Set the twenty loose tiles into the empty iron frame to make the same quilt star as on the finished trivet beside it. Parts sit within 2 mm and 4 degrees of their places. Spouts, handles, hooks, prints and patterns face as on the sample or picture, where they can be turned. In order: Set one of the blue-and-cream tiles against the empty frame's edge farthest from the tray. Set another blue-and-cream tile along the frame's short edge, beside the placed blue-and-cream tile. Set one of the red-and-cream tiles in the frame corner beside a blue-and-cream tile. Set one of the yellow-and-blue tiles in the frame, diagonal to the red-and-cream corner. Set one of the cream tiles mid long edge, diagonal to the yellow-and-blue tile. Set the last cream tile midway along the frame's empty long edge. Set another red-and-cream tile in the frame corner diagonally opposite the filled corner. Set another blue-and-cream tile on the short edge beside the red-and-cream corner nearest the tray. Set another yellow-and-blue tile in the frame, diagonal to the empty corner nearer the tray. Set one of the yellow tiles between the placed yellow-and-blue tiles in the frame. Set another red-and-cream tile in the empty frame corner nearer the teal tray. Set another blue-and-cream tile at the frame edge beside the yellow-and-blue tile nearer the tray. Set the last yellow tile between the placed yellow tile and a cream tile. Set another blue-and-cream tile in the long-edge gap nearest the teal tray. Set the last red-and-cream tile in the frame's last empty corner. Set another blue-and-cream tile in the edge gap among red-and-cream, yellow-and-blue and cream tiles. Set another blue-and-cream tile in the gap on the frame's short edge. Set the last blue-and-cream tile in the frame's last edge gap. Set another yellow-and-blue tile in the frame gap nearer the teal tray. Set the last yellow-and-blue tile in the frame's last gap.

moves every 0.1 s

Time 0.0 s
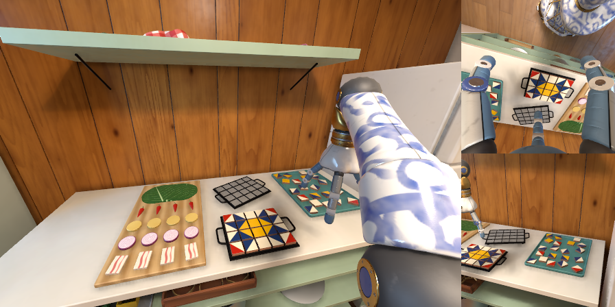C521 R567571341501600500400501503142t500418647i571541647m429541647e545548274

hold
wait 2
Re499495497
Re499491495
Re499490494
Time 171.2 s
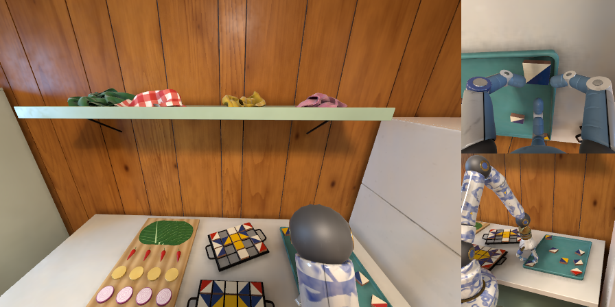C521 R577690349512598513418502558043t500470633i526515633m475515633e539562305

R500508501
R500506500
R500503500
R501503500
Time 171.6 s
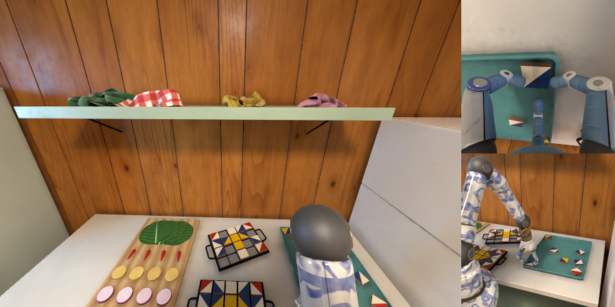C521 R577692349512598513418502558043t500470633i525515632m475515633e540563306

R502502500i502500501
R504502500
R505502500i502500502
R506502499
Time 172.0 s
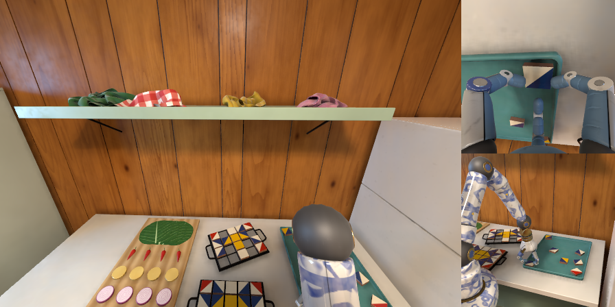C521 R579692349511599513418502558043t500470633i525515631m475515633e541563307

R507502499i502500503
R508501499
R509502499
R509502499i502499503
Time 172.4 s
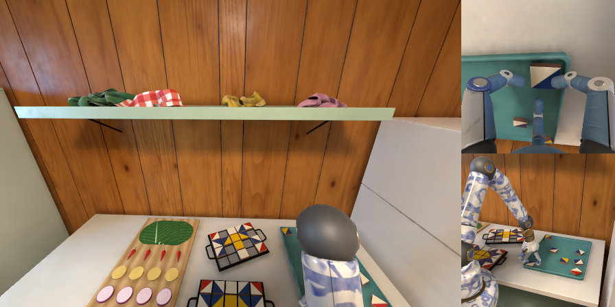C521 R582692349511599512418502558044t500470633i525516632m475515633e543563307

R509502499
R510502500i503498503
R510502500
R509502499i503498503
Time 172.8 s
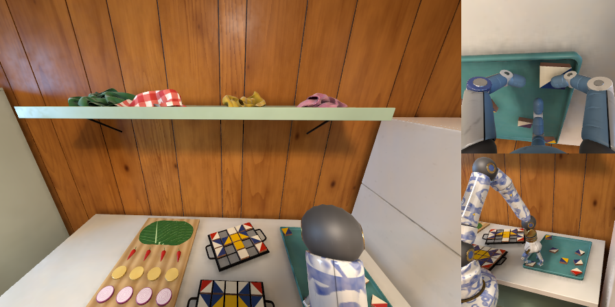C521 R585692349511599512418502558044t500470633i526516632m475515633e546564307

R508503499
R506503499i503498503
R506503500
R505502500
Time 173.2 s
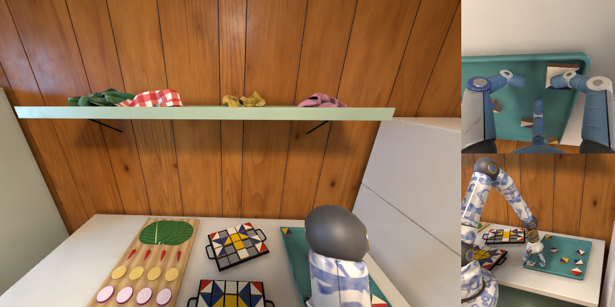C521 R588692348511599512418502558043t500470633i526515632m475515633e547564307

hold
R502503500
hold
hold
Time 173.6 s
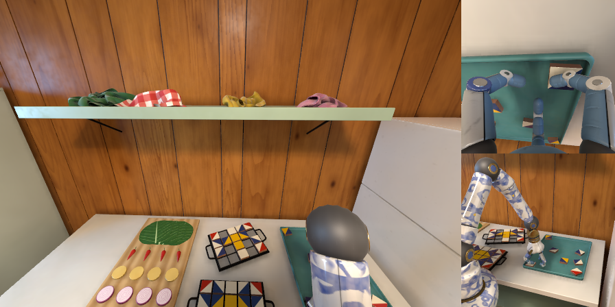C521 R588692348511599512418502558043t500470633i525513632m475515633e548564307

Ri504501503
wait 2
Ri504502503
hold
R500501500t500496502i509505506m495502503
R500499500t500493507i514508511m492504507
R500497500t500494506i515509511
R499494500t500497503i516510510
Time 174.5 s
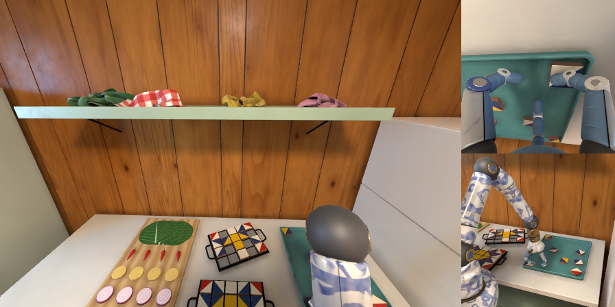C521 R589690348511599513418502558054t500464638i528515637m468518639e547563306

R499492500501500500500t500499501i517510507m499501501
R499491500502500500500t500498501i515509504e497494493
R500491500503500500500t500499500e499494492
R500492501504500501500t500500499i497499498e504494491
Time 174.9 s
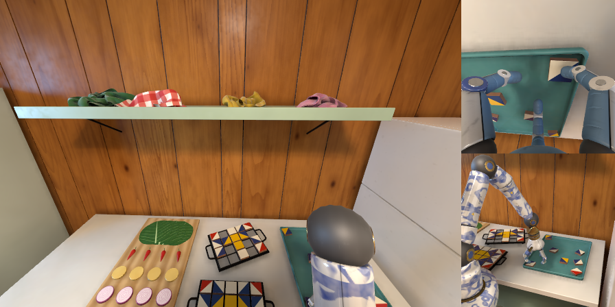C521 R588687348511598515418500558068t500462640i544525644m467519640e546561303

R501495501504500502500t500499500i490495496
R501498500504499502500t500499501i490495496
R500500501504499501500
R500501501504500501500
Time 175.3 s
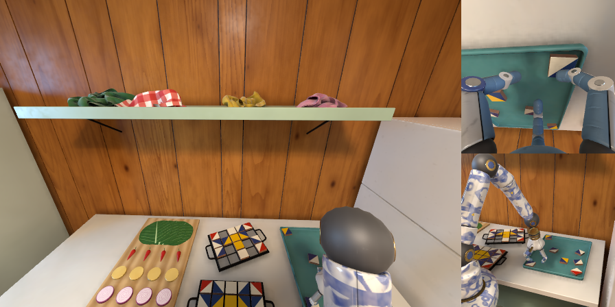C521 R588686349508597521418495557062t500462640i534520640m467519640e550559300

hold
R501502500501500501500i499499500
R500502500501500501500
hold
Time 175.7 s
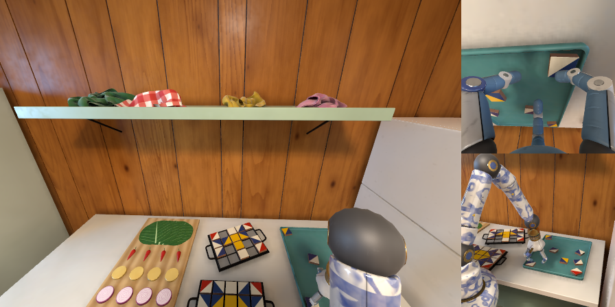C521 R588687349507597523418492557061t500462640i533519640m467519640e553559299

hold
hold
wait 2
R500499500t500495507i505503507m495503507
R500497500t500492507i507504507m493504507
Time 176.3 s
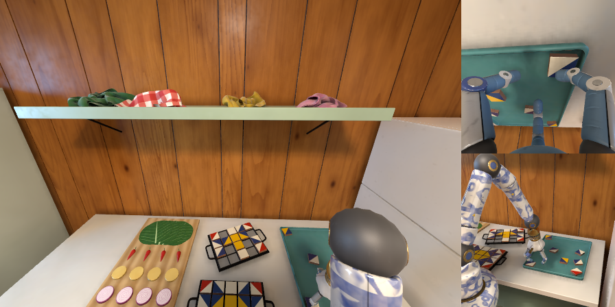C521 R588686349507597524418492557068t500458644i536521644m464521644e553559299

R500494499
R500493499501502500500
R500492499502505499500
R499492499502508499500
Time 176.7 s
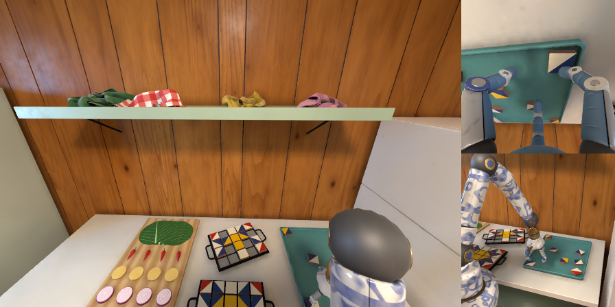C521 R588683349509596525421492561077t500453647i540523647m460523647e551558296

R498494497502512499500
R498496496503516498500
R498497496503517498500
R497499496503518498500
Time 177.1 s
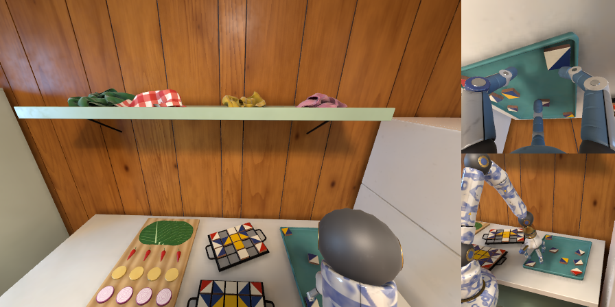C521 R588681347517595526437490577077t500453647i540523647m460523647e546556295

R497500496503518497500
R497500495503518496500
R497500494503518496500
R496501494503518496500
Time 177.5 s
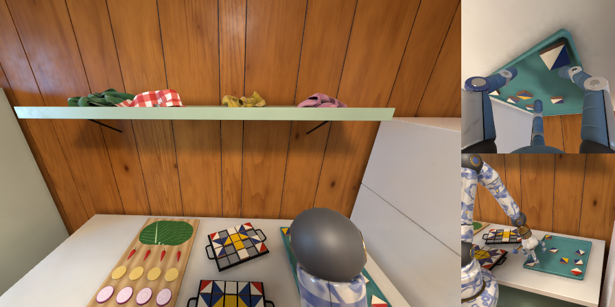C521 R587681345530592525460488591077t500453647i540523647m460523647e536557296

R496501494502518496500
R496501493501518496500
R496500493501517496500e454519510
R496500493502517496500e451523510
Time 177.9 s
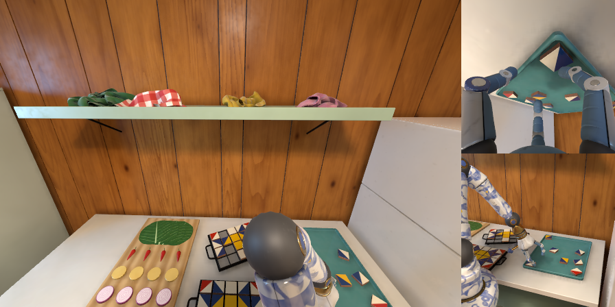C521 R586681341541590518485487598077t500453647i540523647m460523647e518562300

R495501492501518496500e450528509
R494501491501518495500e451532508
R495500491501518495500
R495500490500518495500
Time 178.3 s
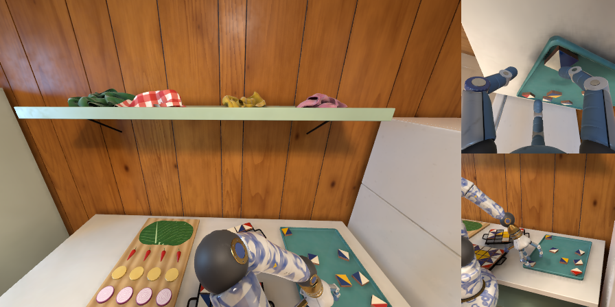C521 R584681337551586507512485598077t500453647i540523647m460523647e497575303

R495501489499518496500
R494501489499518496500
R494501488499517496500
R495501488499516496500
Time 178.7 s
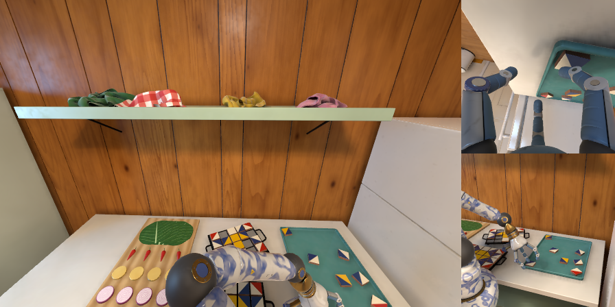C521 R581681332556583492536484592077t500453647i540523647m460523647e482592303

R496502490499514496500
R497502492499511497500e488525501
R497502495499507498500
R498502497499504499500
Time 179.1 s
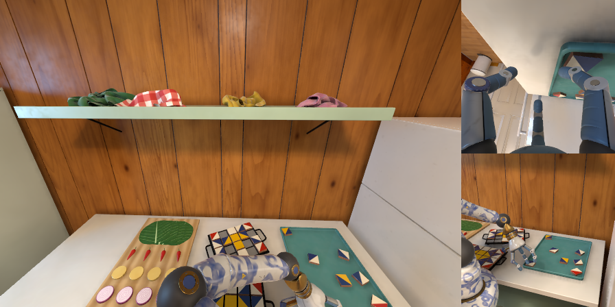C521 R580681328558580484549482586077t500453647i540523647m460523647e477602303

R500501499500502500500
hold
hold
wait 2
R500502501
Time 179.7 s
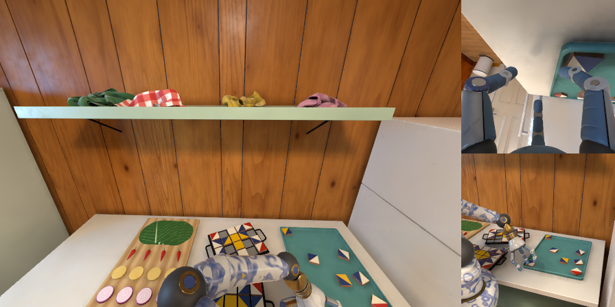C521 R580681328558580483550482585077t500453647i540523647m460523647e477603304

R501505502
R501507502
R501507502
R501505501
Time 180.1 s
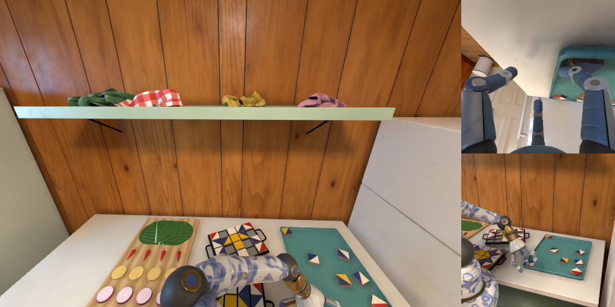C521 R580684329558580483550483585077t500453647i540523647m460523647e477604305

R501503501
R500502503
R501501507
R502501512
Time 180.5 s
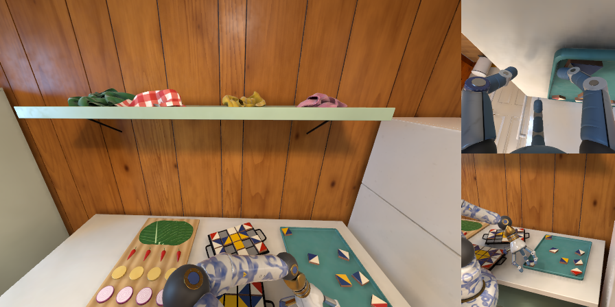C521 R581685331558580483550482585075t500453647i538522647m460523647e478605306

R502500515
R502500516i503502500
R502500516i504502500
R502500513i504502500
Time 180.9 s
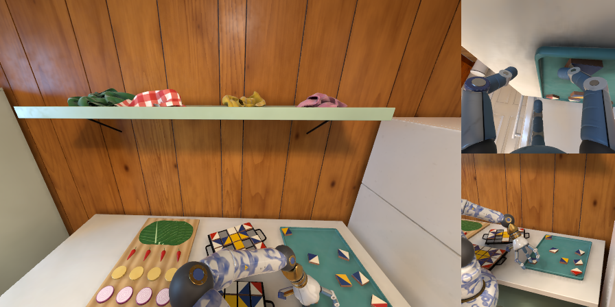C521 R581685338558580483550483585076t500453647i538522646m460523647e480607309

R501500508i504502500
R501500504500500500500
Ri504502500
hold
hold
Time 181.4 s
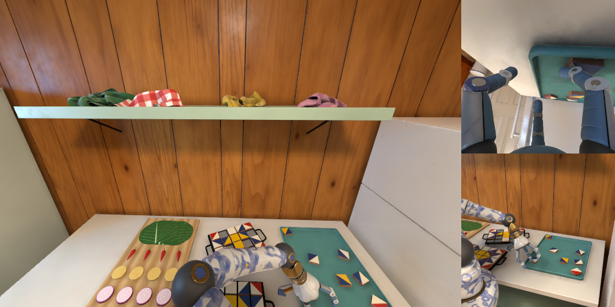C521 R582685340557580483550483585077t500453647i540523646m460523647e481607311

R500500501t500505497i497498497m504498497
Ri496497497
R500499501500500501500t500505496i494496494m505497496
R501497502500500502500t500503498i498499500m502499500e502499502
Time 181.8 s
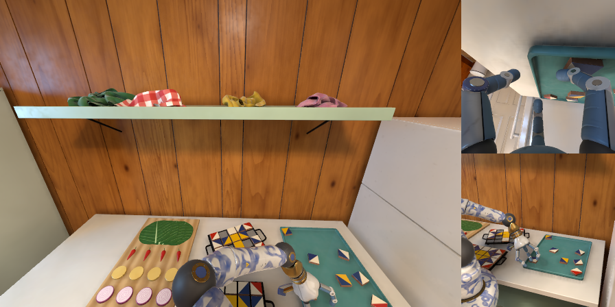C521 R582685340557581483550483585065t500459643i534520642m465520643e481607311

R502497506501501504500t500504499i495497499m506497499
R503498510502501507500t500501498i499499498m502499497
R504498515504501510500t500501500i498499499m501499499
R505499518505501513500t500504498i495498498m504498498
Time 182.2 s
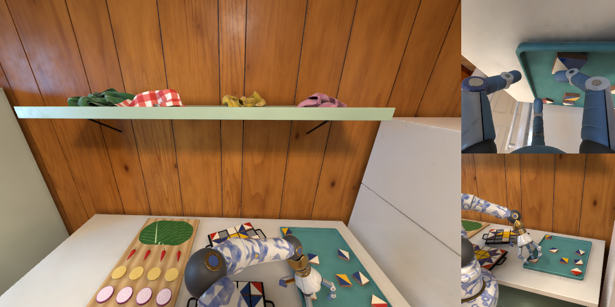C521 R583684345546587485553486584060t500461642i532519641m468519642e487602315

R505500520505501514500t500501499i500501500m499500500
R505500520506501513500t500502499i497498499m503498499
R505501517505501511500t500504499i495497498m506497498
R504502514504501509500t500499500i501500500m499501500
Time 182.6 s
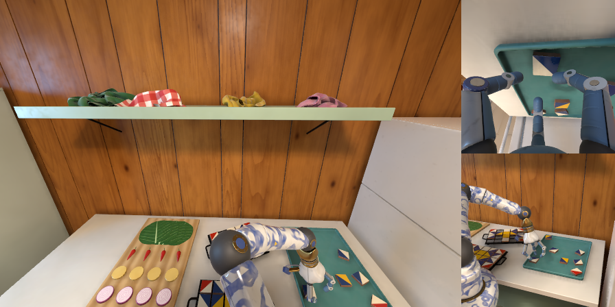C521 R584685354529595491557491582050t500466640i528516639m472516640e501593320

R502502510503501507500t500497499i504502500m496502499
R501502506502500504500
hold
R500501500501500501500
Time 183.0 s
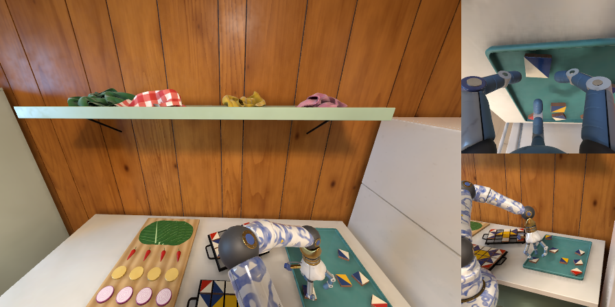C521 R584686356524597493558492581060t500462640i533519640m467519640e506592322

R500500500
hold
hold
hold
R500504499500501499500
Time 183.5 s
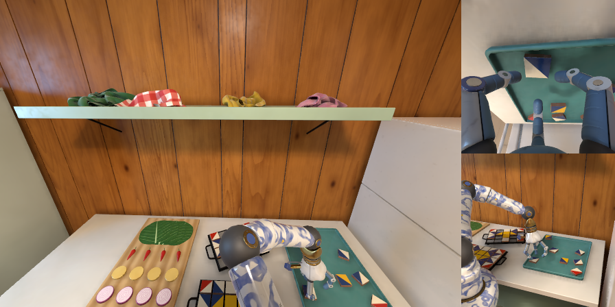C521 R584686356523597493558492581060t500462640i533519640m467519640e506591322

R500507499500502498500
R500509500500502499500e496510504
R500510500
R500508500500501500500
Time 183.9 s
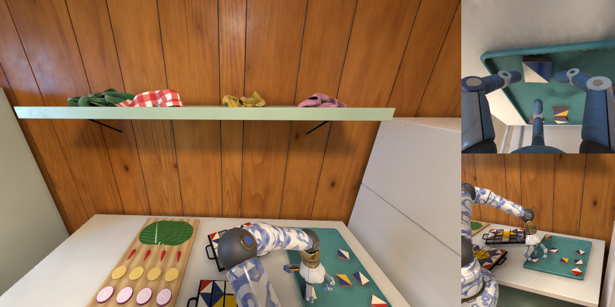C521 R584690356525597493560491580060t500462640i533519640m467519640e505595324

R500505500
R500502500
hold
hold
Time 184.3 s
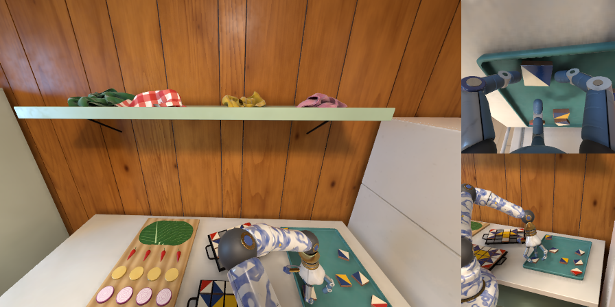C521 R584691356525597492560491579060t500462640i533519640m467519640e505596324

R500500500500500499500t500502498i498499497m503499497
Rt500506494i496498494m504498494
R500501499t500505494i496498494m504498494
Ri496498496m504498496
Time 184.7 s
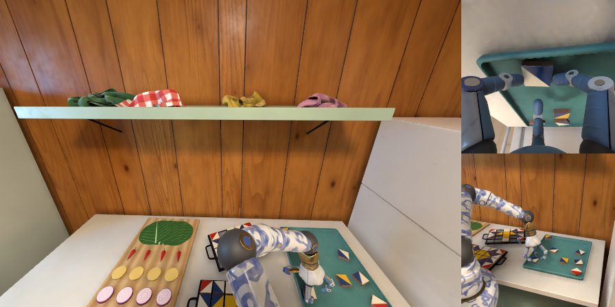C521 R584692356526596492560490579050t500467634i528517634m471517634e505596324

Ri496498498m504497498
Ri497498499
Rt500502499
Rt500501502i498498499
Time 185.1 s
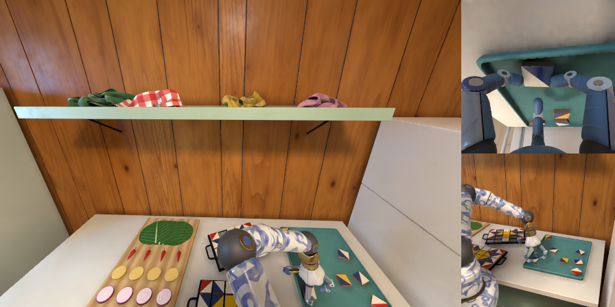C521 R584692356526596492560490579046t500467634i526516633m475514633e505596324

R500497500t500502501i495496497m504498498
R500493500t500505500i493494496m507497497
R498488501500501500500t500506498i493494496m507497497
R496485503500502500500t500508497i493493497m506497498
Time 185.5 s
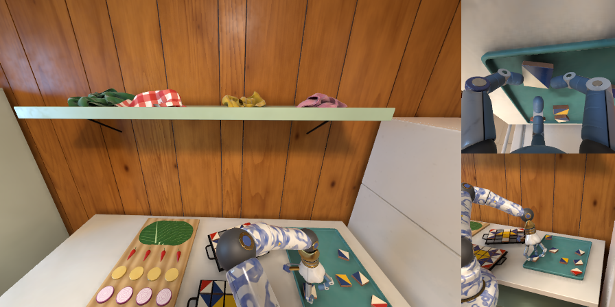C521 R584688356526596492561490579041t500466636i524516632m481511630e504595323

R491484507500505500500t500509495
R485485511500508501500
R477488517500512501500t500508495m500499500
R472491521500515501500t500507496i495491497m499500501e489514501
